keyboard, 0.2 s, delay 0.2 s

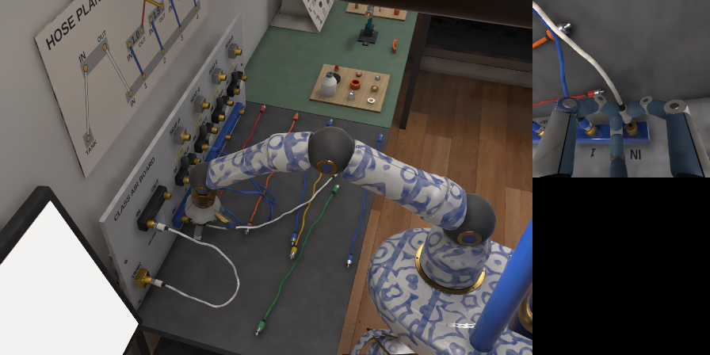R -187 1166 937, -13 96 23, -91 -2 -42, 7, tips 0 -11 129, 9 12 130, -9 -3 128. Base. Camera 2029, -1 72 69, 100 1 0

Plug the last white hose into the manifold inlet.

> a4 w1 x7
